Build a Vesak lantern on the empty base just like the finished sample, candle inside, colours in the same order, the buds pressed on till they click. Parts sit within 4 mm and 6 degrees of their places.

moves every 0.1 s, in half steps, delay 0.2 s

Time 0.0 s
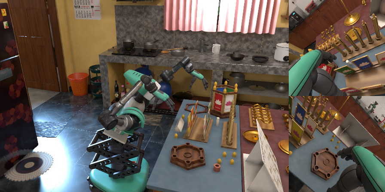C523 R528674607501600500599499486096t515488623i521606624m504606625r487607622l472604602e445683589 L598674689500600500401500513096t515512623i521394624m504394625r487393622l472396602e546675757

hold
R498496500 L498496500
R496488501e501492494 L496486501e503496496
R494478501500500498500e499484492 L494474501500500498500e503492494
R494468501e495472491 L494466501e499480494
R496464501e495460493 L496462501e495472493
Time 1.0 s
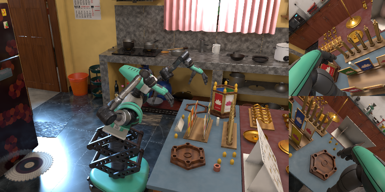C523 R526662607501600500599499486096t515488623i521606624m504606625r487607622l472604602e444671587 L596661690501600500401501513096t515512623i521394624m504394625r487393622l472396602e544666754

R500454500e488446498 L500454500e487458494
R500458502e488450496 L500458500e487458494
R500458500e490448499 L500460500e485458494
R500460500e490450499 L500460500e487458494
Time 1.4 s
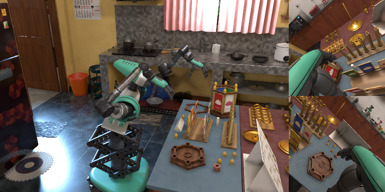C523 R526651607502600500599498486096t515488623i521606624m504606625r487607622l472604602e441659587 L596651690502600500401502513096t515512623i521394624m504394625r487393622l472396602e541656752

R500462500e488450498 L500462500e487460494
R500460500e488448500 L500458500e485458492
R500460500e490448501 L500460500e485458492
R500460500e490450501 L500462500e485458494
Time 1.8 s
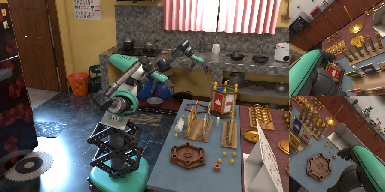C523 R526643607502600500599498486096t515488623i521606624m504606625r487607622l472604602e439648587 L596642690502600500401502513096t515512623i521394624m504394625r487393622l472396602e538647750

R500462500e490452499 L500462500500500500500e487460494
R500458500e492448501 L500460500e485458490
R500458500e492448501 L502458500e485458490
R500458500e491448503 L502458500e483456489
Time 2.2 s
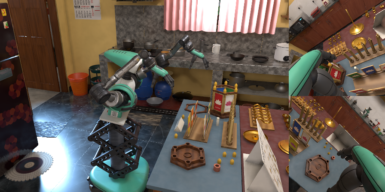C523 R526634607502600500599498486096t515488623i521606624m504606625r487607622l472604602e437637588 L596634690501600500401501513096t515512623i521394624m504394625r487393622l472396602e535638749

R500460500e492450501 L502460500e485458490
R502458500500500500500e494448501 L500460500e485458490
R502458500e494448501 L500458500500500500500e483456489
R500458500e493450503 L502460500e484456487
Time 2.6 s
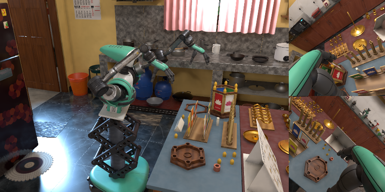C523 R527625607502600500599498486096t515488623i521606624m504606625r487607622l472604602e435626588 L597625690501600500401501513096t515512623i521394624m504394625r487393622l472396602e532629746

R500462500e494454501 L500462500e485460490
R502462500e496454501 L500464500e487462490
R502464500502500500500e496454501 L502464500e487462490
R500462500e496454501 L502462500500500500500e486460488
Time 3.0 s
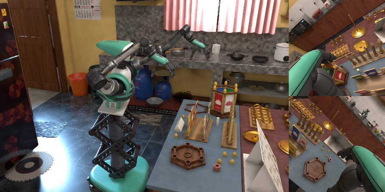C523 R527617607502600500599498486096t515488623i521606624m504606625r487607622l472604602e434615589 L597617690501600500401501513096t515512623i521394624m504394625r487393622l472396602e529621744

R500460500e498454502 L502460498e484458485
R500460500e498454500 L502462500e486460488
R502460500500500500500e498454500 L500462500e486460488
R502462500e500456500 L502464500e488460488
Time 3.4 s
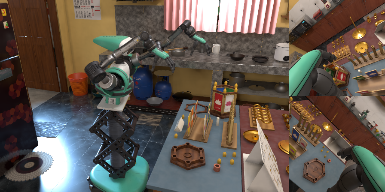C523 R527609607501600500599499486096t515488623i521606624m504606625r487607622l472604602e433606589 L597609690501600500401501513096t515512623i521394624m504394625r487393622l472396602e526612741

R502470500e498460498 L502470500e491466491
R502478500e497468495 L502478498500500500500e497474495
R502486500e501480494 L502486500e499484496
Re503492496 L502494500e499496494
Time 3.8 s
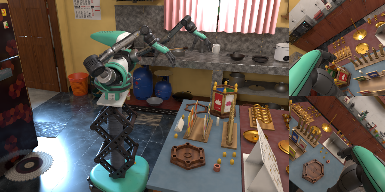C523 R528602607501600500599499486096t515488623i521606624m504606625r487607622l472604602e433597589 L598602690500600500401500513096t515512623i521394624m504394625r487393622l472396602e524605739

R502500500500500502500
hold
R500496500
hold
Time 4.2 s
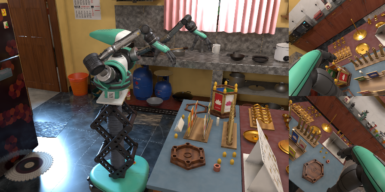C523 R528602607500600500599500486096t515488623i521606624m504606625r487607622l472604602e434596589 L598602689500600500401500513096t515512623i521394624m504394625r487393622l472396602e524605739

hold
Rr500499500
Ri501500500m501500500r500482501l500495503
Ri502500500r501452490l503467506
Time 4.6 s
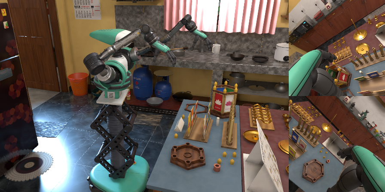C523 R528602607500600500599500486096t515488623i521606624m504606625r487606622l472604602e433596589 L598602690500600500401500513096t515512623i521394624m504394625r487393622l472396602e524605739

Ri502500500m502500500r502438461l507440489
Rr502457449l507443460
Rr501483462l502471455
Rr501498481l500496471
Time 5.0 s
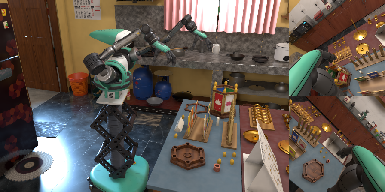C523 R528602607500600500599500486096t515488623i523605624m506606625r489542586l478544591e433596589 L598602690500600500401500513096t515512623i521394624m504394625r487393622l472396602e524605739

Rl500501489
Rr500500495l501500496
Rr500500498 L497494510
L491492521500502502500
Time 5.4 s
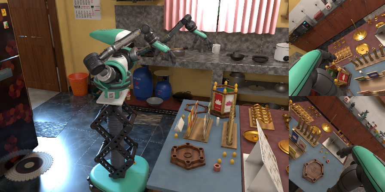C523 R528602607500600500599500486096t515488623i523606624m506606625r490540567l478539561e433596589 L598602690500600500401500513096t515512623i521394624m504394625r487393622l472396602e524605739

L486506540e523520560
L480526556500504500500e535534594
L473546571500506500500e530542622
L470556580500506502500e521550618
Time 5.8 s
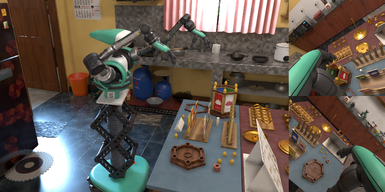C523 R528602607500600500599500486096t515488623i523606624m506606625r490540566l479539560e433596588 L595603697501600500401501514096t515512623i521394624m504394625r487393622l472396602e528609751

L467558586500506502500e510554613
L465556584500506502500e501558603
L465554584500506502500
L467556584501508504500
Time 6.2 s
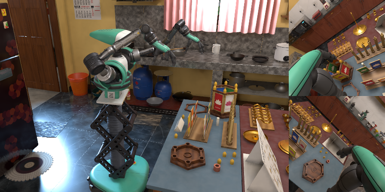C523 R528602607500600500599500486096t515488623i523606624m506606625r490540566l479539560e433596589 L588615714501600500402501518096t515512623i521394624m504394625r487393622l472396602e530620776

L467556586502508502500
L467556586500506502500
L467556586500506502500
L467556584500506502500
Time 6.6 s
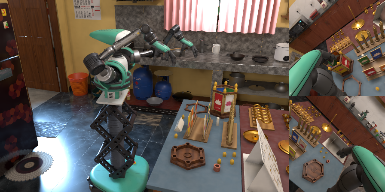C523 R528602607500600500599500486096t515488623i523606624m506606625r490540566l479539560e433596589 L581627731501600500403501523096t515512623i521394624m504394625r487393622l472396602e524632795

L467556584500506502500
L467556584500506502500
L467556584502508502500
L467554584500506502500
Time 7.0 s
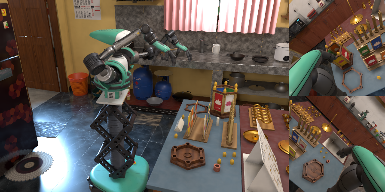C523 R528602607500600500599500486096t515488623i523606624m506606625r490540566l479539560e434596589 L573640749500600500404500528096t515512623i521394624m504394625r487393622l472396602e510640813

L467554584500506502500
L467556584500506500500
L468556582500506500500
L466554582500506502500
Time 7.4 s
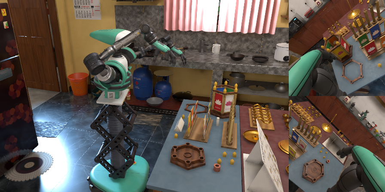C523 R528602607500600500599500486096t515488623i523606624m506606625r490540566l479539560e434596589 L566652767500600500405500532096t515512623i521394624m504394625r487393622l472396602e487638827

L468552580500506502500
L470550576500504500500
L476546567500504500500
L480540554500504500500
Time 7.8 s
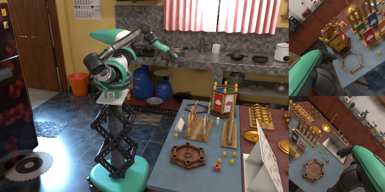C523 R528602607500600500599500486096t515488623i523606624m506606625r490540566l479539560e433596589 L559663783500600500407500537096t515512623i521394624m504394625r487393622l472396602e463623831

L489534535
L493528517
L497516506
L500506500
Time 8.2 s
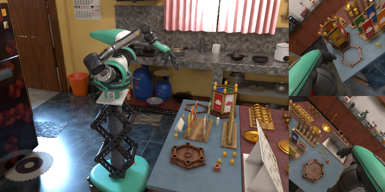C523 R528602607500600500599500486096t515488623i523606624m506606625r490540566l479539560e433596589 L556671791500600500408500538096t515512623i521394624m504394625r487393622l472396602e455619830

hold
hold
hold
B504499501
B510498503
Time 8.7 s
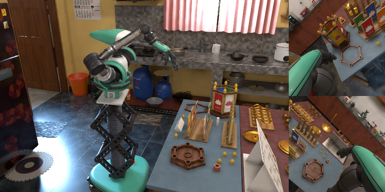C523 R528602607500600500599500486096t515488623i523606624m506606625r490540566l479539560e433596589 L556672791500600500408500538096t515512623i521394624m504394625r487393622l472396602e455619830

B518497505
R509504497500500500500 B526496506
B533494508
B538493509
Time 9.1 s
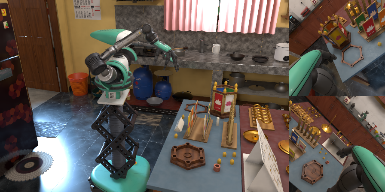C523 R533601607501600500599499487096t515488623i523606624m506606625r490540566l479539560e442596586 L559671791500600500407500537096t515512623i521394624m504394625r487393622l472396602e461619828

B541493510
B543493510
B543493511
B541493511
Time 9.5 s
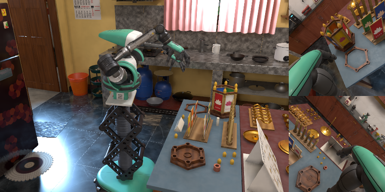C523 R553602604501600500600499490096t515488623i523606624m506606625r490540566l479539560e462596581 L574671789500600500406500535096t515512623i521394624m504394625r487393622l472396602e474619823

B538493510
R498498500 B533494508
B527495506
B520497505
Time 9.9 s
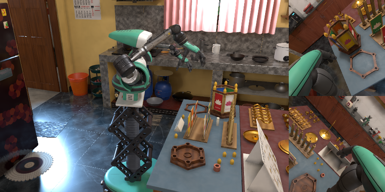C523 R572602602500600500600500493096t515488623i523606624m506606625r490540566l479539560e481596577 L588672788499600500405499532096t515512623i521394624m504394625r487393622l472396602e486619819

B512498503
hold
hold
hold
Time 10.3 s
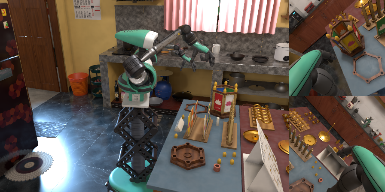C523 R581602601500600500600500494096t515488623i523606624m506606625r490540566l479539560e488596575 L594672787499600500405499531096t515512623i521394624m504394625r487393622l472396602e490619818

hold
hold
hold
hold
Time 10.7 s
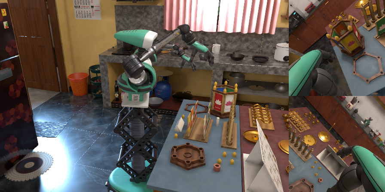C523 R580602601501600500600499494096t515488623i523606624m506606625r490540566l479539560e487596575 L593671787500600500405500531096t515512623i521394624m504394625r487393622l472396602e490619818

hold
R501516494500498500500t500502500i500495501m500498500
R508534487t500507501i500490501m500493500
R513554480500496500500t500512501i501486501m500488500
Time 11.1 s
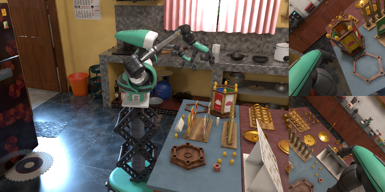C523 R580602601501600500600499494096t515488623i523605624m506606625r490540566l479539560e488597575 L593671787500600500405500531096t515512623i521394624m504394625r487393622l472396602e490619818

R516566474500496500500t500514501i501488500m500488500
R519580468500494500500t500511500i500489500m500488500
R519588466500494500500t500509500i500496500m500488500
R516578472500494500500t500505500i500496500m500495500
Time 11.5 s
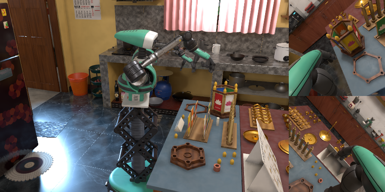C523 R583614597501600500600499497075t515502624i524589626m506593625r490540566l479539560e489608569 L593672787500600500405500531096t515512623i521394624m504394625r487393622l472396602e490619818

R513564478500494500500t500501500i500501500
R513556482498496500500t500509500i500495500m500498500r500500499l500500499e512558488
R517564480498494500500t500502500i500498500e486516498
R517580470498494500500t500506500i500496500m500496500
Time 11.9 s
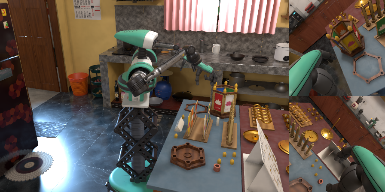C523 R587630591501600501600499501063t515508624i524585626m506586625r490540566l479539560e493624564 L593671787500600500405500531096t515512623i521394624m504394625r487393622l472396602e490619818

R517594464500494500500t500498500i500501500m500499500
R518600462500494500500i500501500r500500501
R522600461500494500500
R522600461500494500500
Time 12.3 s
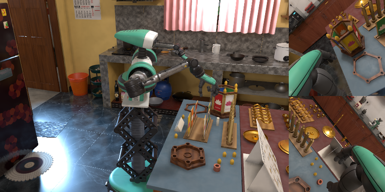C523 R591648585501600500600499506055t515512624i524583626m506583625r490540566l478539559e487621565 L593671787500600500405500531096t515512623i521394624m504394625r487393622l472396602e490619818

R522600463500494500500
R521598465500494500500
R522596463500494500500
R522598463500492500500
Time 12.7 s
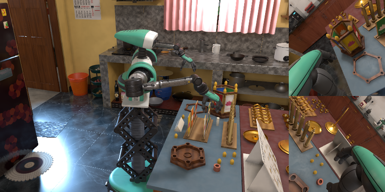C523 R596669576500600500599500511058t515510624i524583626m506583625r490540566l478539559e489624565 L593672787500600500405500531096t515512623i521394624m504394625r487393622l472396602e490619818

R522598463
R521598465498494498500
R519600468498494498500
R516600472500494500500
